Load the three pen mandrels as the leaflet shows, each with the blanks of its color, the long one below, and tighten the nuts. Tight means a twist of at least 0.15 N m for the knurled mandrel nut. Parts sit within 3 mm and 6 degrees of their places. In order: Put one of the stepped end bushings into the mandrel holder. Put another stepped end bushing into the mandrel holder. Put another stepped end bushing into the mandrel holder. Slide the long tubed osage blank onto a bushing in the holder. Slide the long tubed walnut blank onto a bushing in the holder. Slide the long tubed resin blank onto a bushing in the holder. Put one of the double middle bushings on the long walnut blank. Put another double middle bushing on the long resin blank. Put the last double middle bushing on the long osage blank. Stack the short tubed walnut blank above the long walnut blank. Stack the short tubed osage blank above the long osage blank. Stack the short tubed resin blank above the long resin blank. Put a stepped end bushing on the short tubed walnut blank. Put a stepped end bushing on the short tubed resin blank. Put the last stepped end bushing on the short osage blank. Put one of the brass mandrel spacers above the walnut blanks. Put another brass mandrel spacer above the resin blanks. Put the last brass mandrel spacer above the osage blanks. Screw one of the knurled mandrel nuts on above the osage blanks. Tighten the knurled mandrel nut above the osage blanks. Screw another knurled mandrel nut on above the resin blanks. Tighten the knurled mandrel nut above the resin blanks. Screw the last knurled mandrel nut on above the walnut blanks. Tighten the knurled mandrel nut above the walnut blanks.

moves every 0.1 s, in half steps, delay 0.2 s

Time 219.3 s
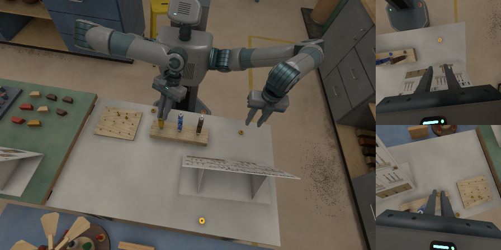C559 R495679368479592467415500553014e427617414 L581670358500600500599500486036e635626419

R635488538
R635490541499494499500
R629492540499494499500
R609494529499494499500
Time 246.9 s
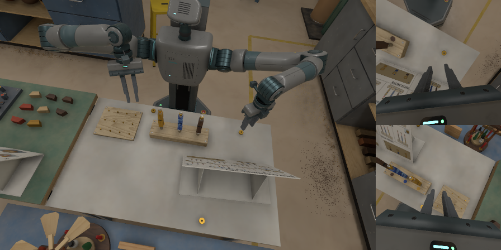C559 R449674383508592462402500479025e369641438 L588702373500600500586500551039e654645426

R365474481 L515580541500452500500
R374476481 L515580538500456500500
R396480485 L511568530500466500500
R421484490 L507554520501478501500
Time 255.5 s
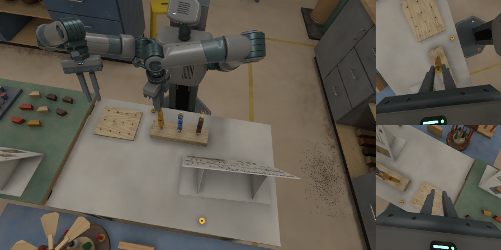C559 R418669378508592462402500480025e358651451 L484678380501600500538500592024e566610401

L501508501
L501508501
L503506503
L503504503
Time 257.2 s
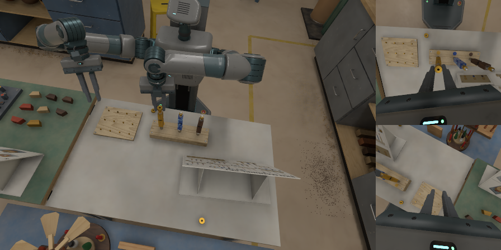C559 R418669378508592462402500480025e358651451 L484680379500600500599500485024e568625387

L503502503501646499500
L503502503501646499500
L503502503501646499500
L503502503501644499500
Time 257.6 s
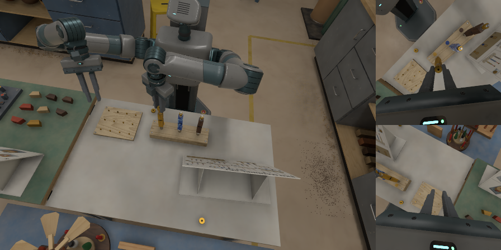C559 R418669378508592462402500480025e358651451 L484680379500600500551499414024e566633382

L503502503501644499500
L503502503503644500500e484548476
L503502503503644500500e492526488
L503502503503642500500e493518493
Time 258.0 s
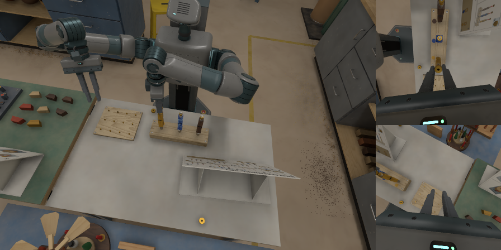C559 R418669378508592462402500480025e358651451 L484681379500600499476500403024e564641378

L503502503501640499500e499504499
L503502503501638499500e496508496
L503502503501638499500e496510496
L503502503501638499500e496510496
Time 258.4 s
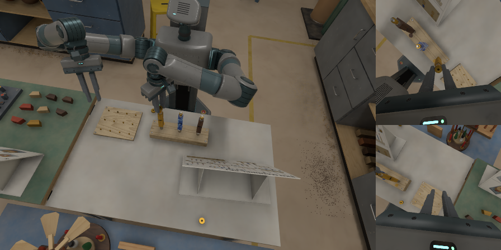C559 R418669378508592462402500480025e358651451 L484681379500600499415500447024e564642377

L503502503501638499500e495510497
L503502503501638499500e497502500
L503502503501638499500e496506498
L503502503501638499500e499498501
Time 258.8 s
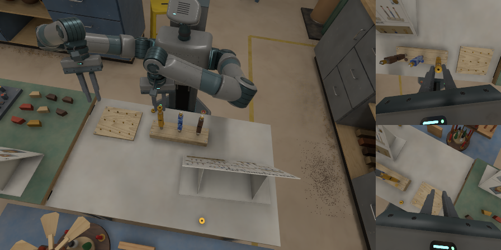C559 R418669378508592462402500480025e358651451 L484681379500600500400500509024e564643377

L503502503501640499500
L503502503500642500500e488522489
L503502503500620500500
L503502503500578500500
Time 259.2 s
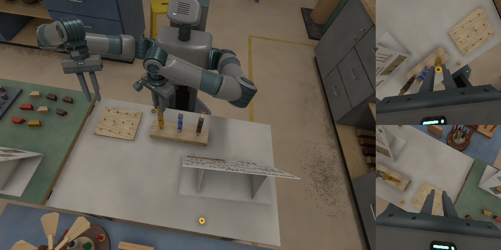C559 R418669378508592462402500480025e358651451 L484681379500600500442500581024e563644377

hold
hold
hold
hold
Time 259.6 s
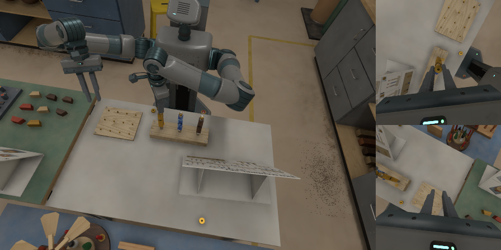C559 R418669378508592462402500480025e358651451 L484681379500600500463500593024e562646376

L503502503500458500515e509476510
L503502503500414500509
L503502503500376500500
L503498503500362500500e516452524
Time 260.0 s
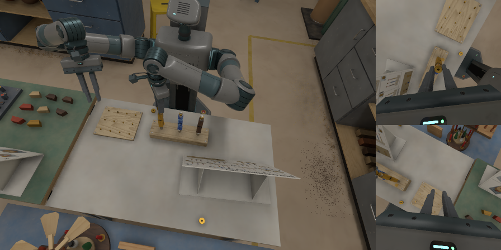C559 R418669378508592462402500480025e358651451 L484681380500600500448500586037e563643377

L503498503500358500500
L503498500500356500500
L503498500499356501500
L503496500499356501500e511452528
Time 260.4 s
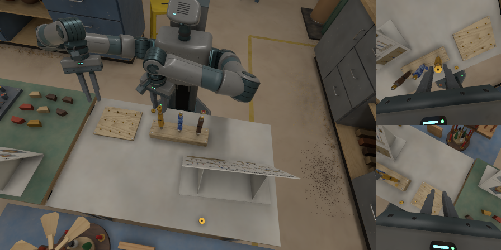C559 R418669378508592462402500480025e358651451 L484681380501600500401501516033e566636381

L504498502499356501500
L503498503499356501500
L503498503499356501500e505450536
L501498501499358501500
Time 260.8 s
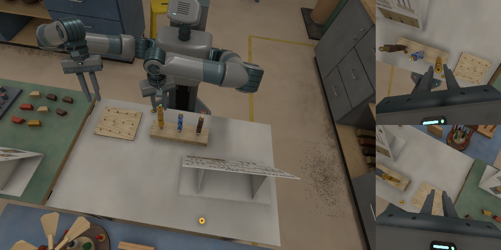C559 R418669378508592462402500480025e358651451 L484681380500600500419500441033e568628385

L501498501499358501500
L501498501500358503500e497450542
L503498500500356503500
L504496502499356501500
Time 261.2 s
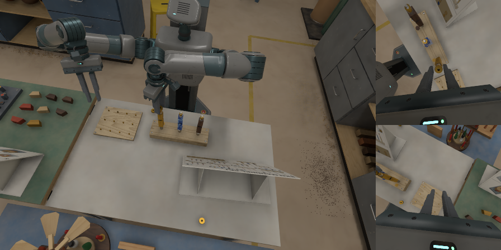C559 R418669378508592462402500480025e358651451 L484681380501600500484500401033e568620392

L504496502500356500500e488448550
L503498503500356500500
L501498501499356501500
L501498501499358501500
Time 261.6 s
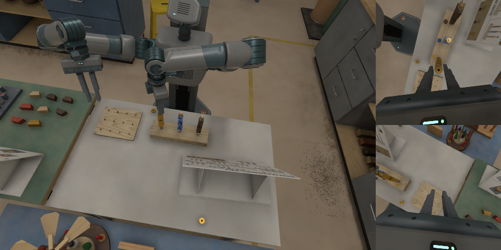C559 R418669378508592462402500480025e358651451 L484681380500600500559500420033e567611400

L503498500499358501500e475450559
L503498500499358501500
L504498502500356500500
L503496503500356500500
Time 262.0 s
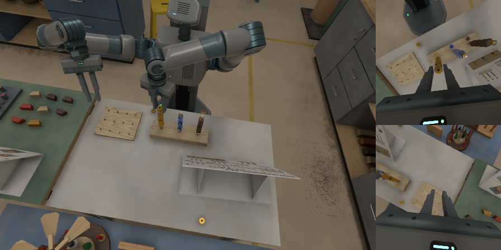C559 R418669378508592462402500480025e358651451 L484681380500600500599500485033e563603409

L504496502500356500500e453460571
L501496501497358500500
L503498500497360500500
L501498501497366500500e466484540
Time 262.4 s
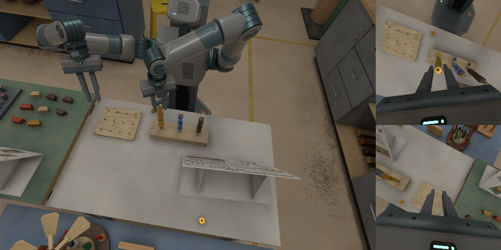C559 R418669378508592462402500480025e358651451 L484681380500600500580500560033e557596420

L503498500500400500500
L503498500500442500500e498504494
L504498499500476500500
L503498503
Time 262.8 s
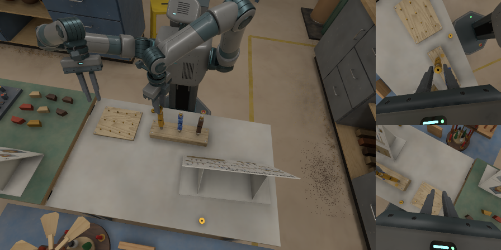C559 R418669378508592462402500480025e358651451 L484681380500600500541500591033e553594426

hold
hold
hold
L503500500500544500467e521518460
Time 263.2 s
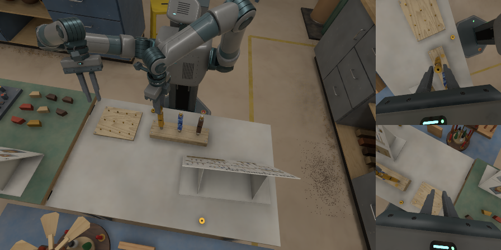C559 R418669378508592462402500480025e358651451 L484681380500600500538500593033e553594426

L501500501500588500500
L503500503501626499500
L503500503501640501500
L503500503503644500500
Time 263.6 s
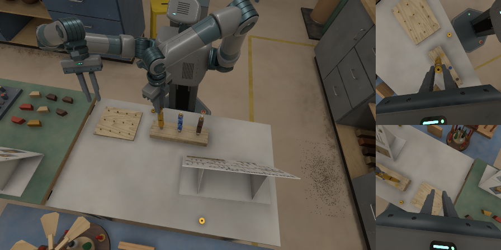C559 R418669378508592462402500480025e358651451 L484681379501600499574500567024e558597419

L503500503503644500500e533550425
L503500503503644500500
L503500503503644500500
L503500503501644499500
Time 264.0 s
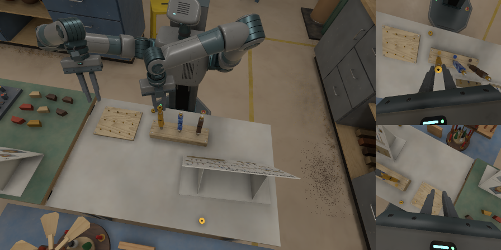C559 R418669378508592462402500480025e358651451 L484681379500600499600500495024e564604408

L504500504501644499500e514558437
L504500504501644499500
L504500504501646499500e508556445
L504500504501646499500
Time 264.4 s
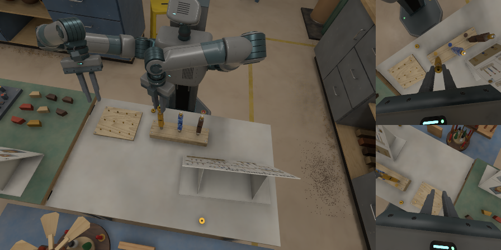C559 R418669378508592462402500480025e358651451 L484681379500600499574499432024e567613398

L504500504503644500500
L503500503501644499500e499558453
L503500503501644499500
L503500503501644499500
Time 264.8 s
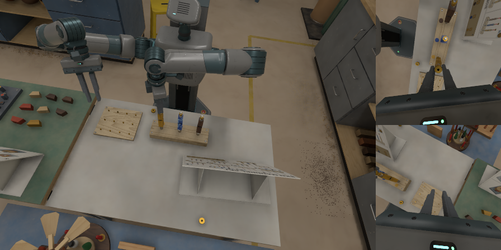C559 R418669378508592462402500480025e358651451 L484681379500600499493499400024e568621390

L503500503501644499500e490556461
L503500503501644499500
L503500503501644499500
L503500503501644499500e485554468
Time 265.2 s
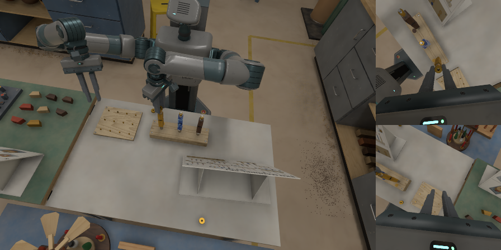C559 R418669378508592462402500480025e358651451 L484681379500600499424499435024e568629385

L503500503501644499500
L503500503501644499500
L503500503501644499500e480550475
L503500503501642499500
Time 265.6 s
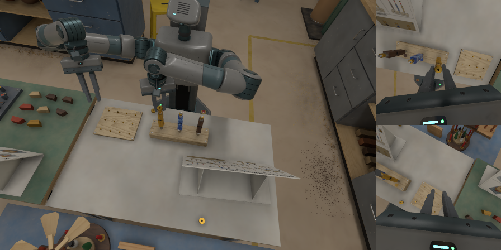C559 R418669378508592462402500480025e358651451 L484681379500600499400500508024e566638380

L503500503501636499500e484532485
L503500503501600499500
L503500503500558500500
L503500503500524500500
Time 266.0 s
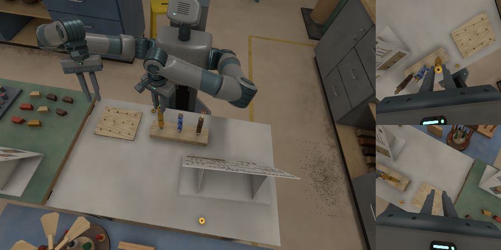C559 R418669378508592462402500480025e358651451 L484681379500600500424500566024e564643377

hold
hold
hold
L503500503500456500515e508470515
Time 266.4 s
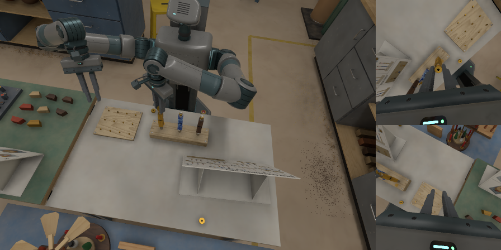C559 R418669378508592462402500480025e358651451 L484681379500600500432500573024e564644377

L503500503500412500509
L503500503500374500500
L503498503500360500500e513450526
L503498500500356500500
L503498500499354501500
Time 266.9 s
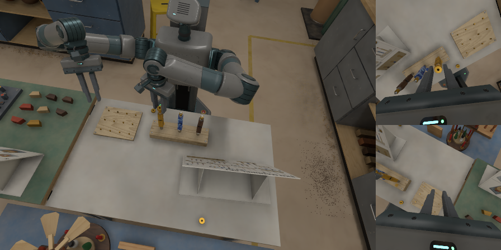C559 R418669378508592462402500480025e358651451 L484682380500600500404500527033e566637380

L503496500499356501500e508450530
L503496503499356501500
L503496503499356501500
L501498501499356501500e503450537
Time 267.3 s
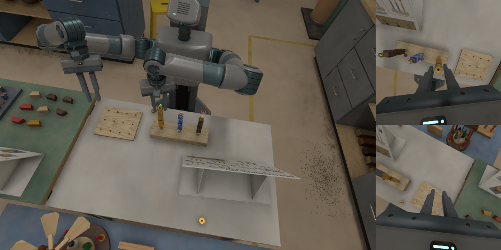C559 R418669378508592462402500480025e358651451 L484682380501600500413500450033e567628385

L501498501499356501500
L501498501499356501500
L504498502499354501500e496448544
L504498502499354501500
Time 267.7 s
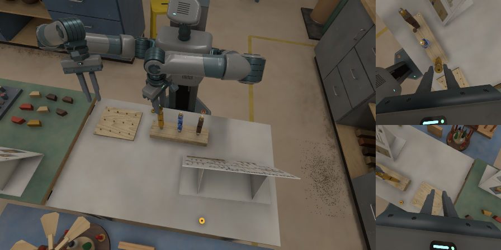C559 R418669378508592462402500480025e358651451 L484682380501600500465500406033e568620391

L504498502499356501500e491446550
L501498501499356501500
L501498501499356501500
L501498501499356501500e478450557
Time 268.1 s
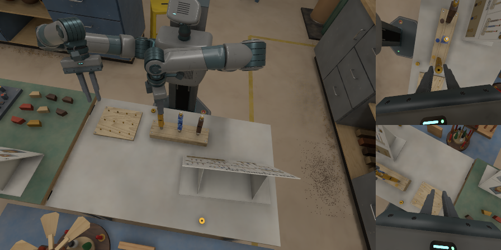C559 R418669378508592462402500480025e358651451 L484682380501600500551499414033e567612399

L503496500499356501500
L504496502499356501500
L504496502499356501500e465454566
L504498502499356501500
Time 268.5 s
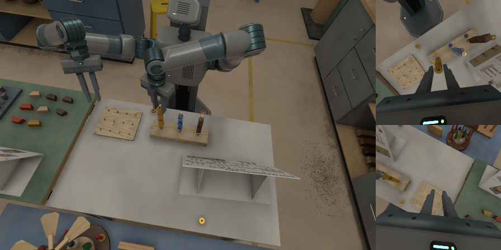C559 R418669378508592462402500480025e358651451 L484682380501600500594499467033e563604409

L503498500499356501500
L501498501499356501500
L501498501500358500500e445468570
L501496501500364500500e456478553
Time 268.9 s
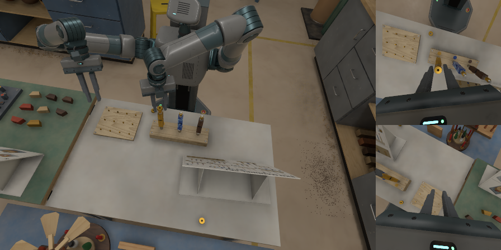C559 R418669378508592462402500480025e358651451 L484682380500600500585500553033e558597420

L503496500500398500500
Le488498508
hold
hold
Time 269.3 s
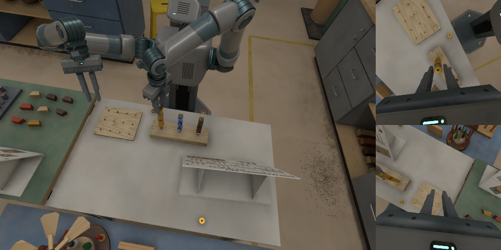C559 R418669378508592462402500480025e358651451 L484681380500600500539500592033e552593427

hold
hold
L501500504500544500467e536528438
L503500503500588500500e558548403
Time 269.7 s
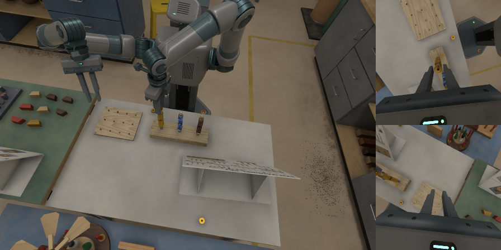C559 R418669378508592462402500480025e358651451 L484681380500600500536500593033e553593427

L503500503500624500500
L503500503501638501500
L503500503501644501500
L503500503503646500500
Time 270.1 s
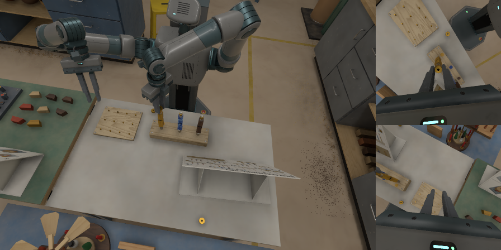C559 R418669378508592462402500480025e358651451 L484681379501600499579500562023e561600414

L503500503503646500500
L504500504503644500500e518558433
L504500504503644500500
L504500504501644499500
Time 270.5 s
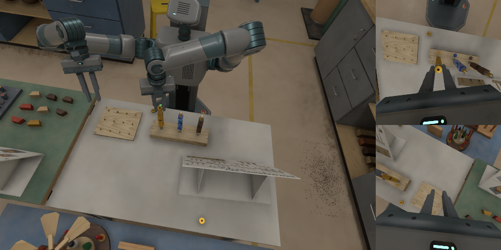C559 R418669378508592462402500480025e358651451 L484681379500600499600500497023e566609402

L504500504501644499500
L504500504501642499500e503548455
L504500504501642499500e501544462
L504500504501642499500
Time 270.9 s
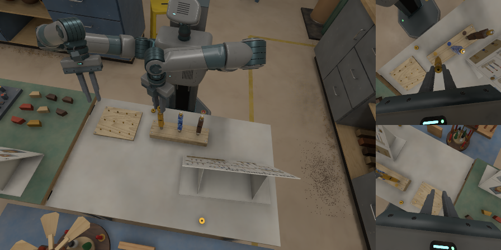C559 R418669378508592462402500480025e358651451 L484681379500600499562499421023e568617394

L504500504501644499500
L504500504501646499500e494554457
L504500504501646499500
L504500504501646499500
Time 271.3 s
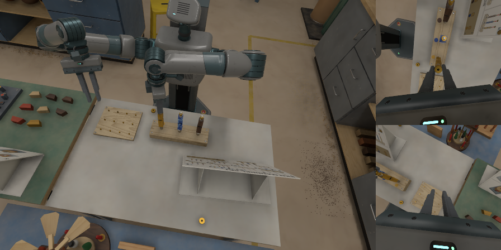C559 R418669378508592462402500480025e358651451 L484681379500600499489499401023e568624388

L503500503501646499500
L503500503501646499500e486554467
L503500503501644499500
L503500503501644499500
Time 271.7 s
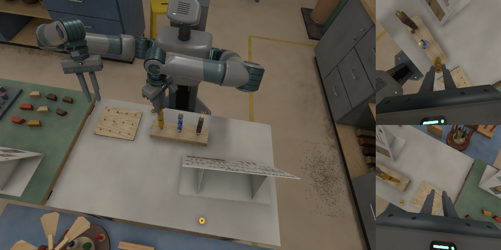C559 R418669378508592462402500480025e358651451 L484682380500600499421499438023e567632383

L503500503501644499500
L503500503501644499500e480550475
L503500503501642499500
L503500503501638499500e489526488
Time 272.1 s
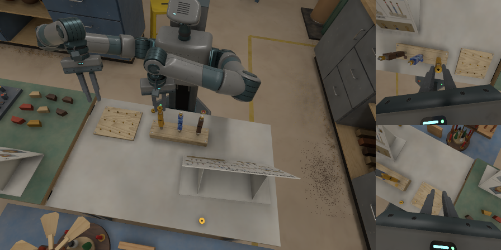C559 R418669378508592462402500480025e358651451 L484682380500600499400500503024e565640378

L503500503501604499500e495508497
L503500503501562499500
L503500503500526500500
hold
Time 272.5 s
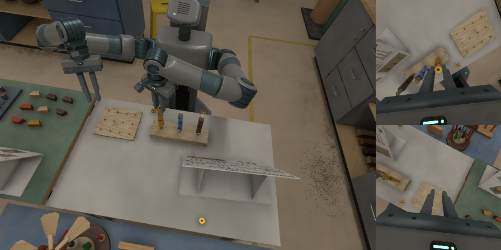C559 R418669378508592462402500480025e358651451 L484682379500600500425500566024e564642377

hold
hold
L503500503500456500515e506474513
L503500503500412500509
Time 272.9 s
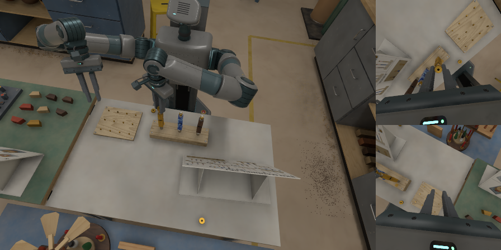C559 R418669378508592462402500480025e358651451 L484682379500600500430500571024e564642377

L503500503500374500500
L503498503499360501500e513450526
L503498500499356501500
L503498500499356501500e509446532
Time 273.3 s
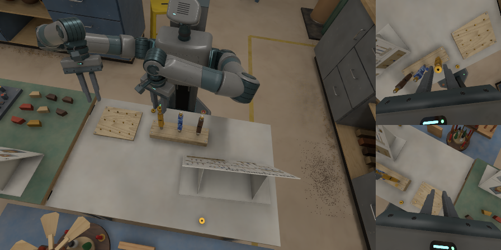C559 R418669378508592462402500480025e358651451 L484682380500600500406500533033e566636381

L503498500500356500500
L501498501500356500500
L503496503499356501500e502450536
L503498503499356501500
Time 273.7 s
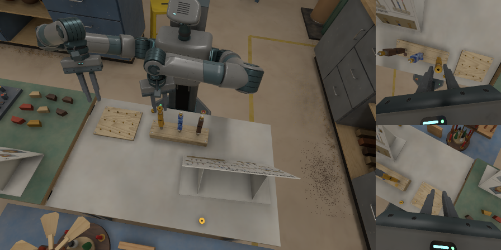C559 R418669378508592462402500480025e358651451 L484682380501600500410501456033e567627386

L504496502499356501500e502446541
L503498500499356501500
L501498501499356501500
L501498501499356501500e491450548
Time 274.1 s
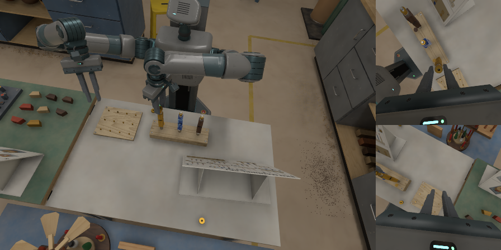C559 R418669378508592462402500480025e358651451 L484682380501600500477500403033e568619392

L503498503499356501500
L504496502499356501500e485448556
L504496502499358501500
L501498501499358501500e476450561
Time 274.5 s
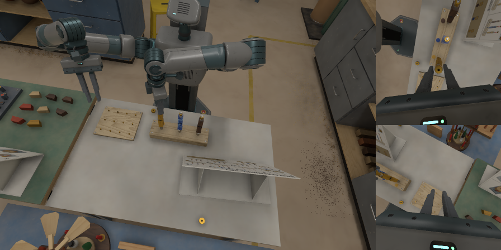C559 R418669378508592462402500480025e358651451 L484682380501600500553500415033e566611400

L501498501499356501500
L501498501499356501500
L503498500500356500500e462454566
L504498502500356500500
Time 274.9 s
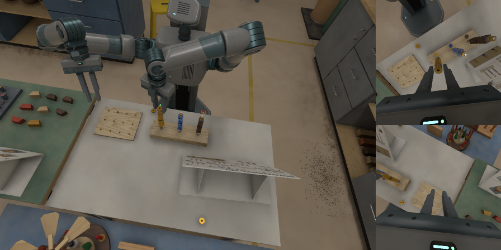C559 R418669378508592462402500480025e358651451 L484682380500600500598500478033e563603410

L503498500500356500500
L501496501497356500500
L503496500497358500500e454474560
L503496500497366500500e468486539
